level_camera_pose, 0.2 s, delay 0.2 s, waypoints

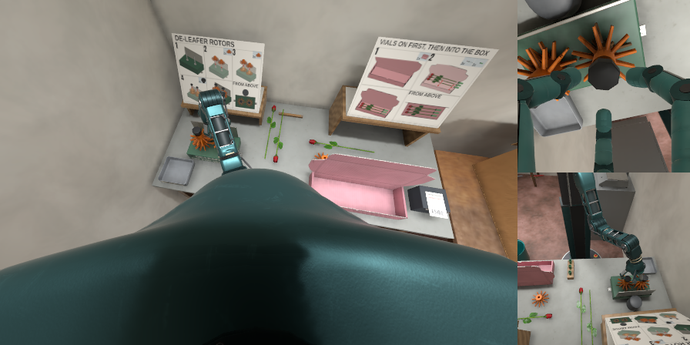R -188 645 472, 0 100 3, 54 3 -84, 52, tips 0 -34 152, 30 17 152, -30 17 152. Base. Camera 863, 0 93 38, 100 0 0
R453661368500600503554503416052t500500500i500500500m500500500 B500500500

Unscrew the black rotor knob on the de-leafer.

R453669368500600500550500413052
